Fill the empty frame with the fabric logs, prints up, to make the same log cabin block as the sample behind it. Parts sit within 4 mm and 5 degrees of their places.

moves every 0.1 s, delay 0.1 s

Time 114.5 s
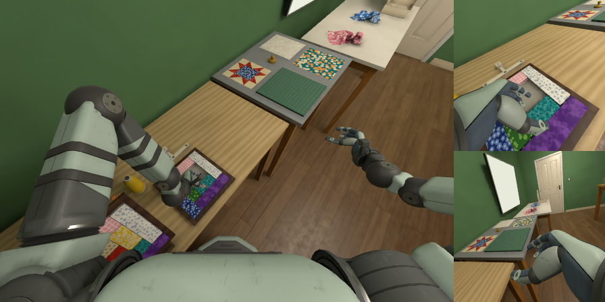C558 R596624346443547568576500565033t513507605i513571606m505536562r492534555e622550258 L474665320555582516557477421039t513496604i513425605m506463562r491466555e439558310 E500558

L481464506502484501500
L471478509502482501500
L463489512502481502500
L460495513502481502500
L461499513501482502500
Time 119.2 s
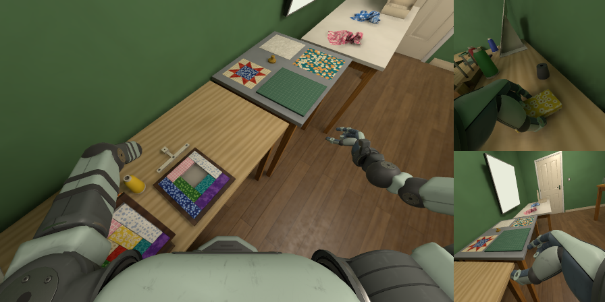C558 R596624346443547568576500565033t513507605i513571606m505536562r492534555e622551258 L361684329452584527549500587027t513487605i513433605m506463562r491466555e423597303 E500558

Lt501487498i502516498m500500497r500500498
Lt501479496i502521496
Lt501479496r500500497
Lt501477495i502522495m500500497
Lr500500498
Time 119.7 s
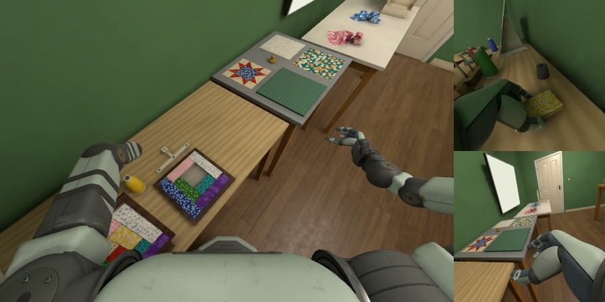C558 R596624346443547568576500565033t513507605i513571606m505536562r492534555e622551258 L361684329452584527549500587025t513487605i513436605m506463559r491466553e423597303 E500558

L499495498m500500497r500500498
L499489498t502479496i503521495m500500497r500500498
L500484499t501481496i502519495r500500498
L500480499t502483497i502517496m500500498r500499498
L499472499i501516496m500499498r500499498
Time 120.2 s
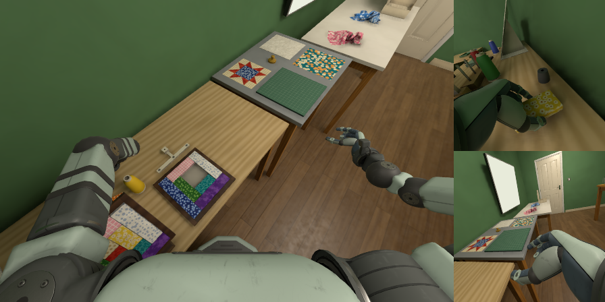C558 R596624346443547568576500565033t513507605i513571606m505536562r492534555e623551258 L361679329452584527549500587025t513487605i513436605m506463555r492466550e422592304 E500558

L500464498t501484497
L500459498i501516497r500499499
L499456498t501482497i502517497r500499499
L499455498
L500456499t501481496i502518496r500499499
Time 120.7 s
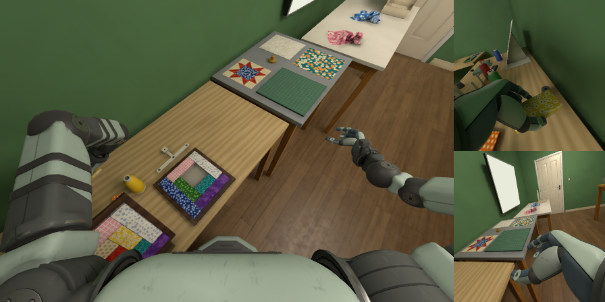C558 R596624345443547568576500565033t513507605i513571606m505536562r492534555e623551258 L361658329452584527549500587026t513488604i513436605m506462553r491465548e416571304 E500558

L500456499
L500457499t501482497
L499465499t501483497i502517496
L499475499
L499487499t501484498i503516497
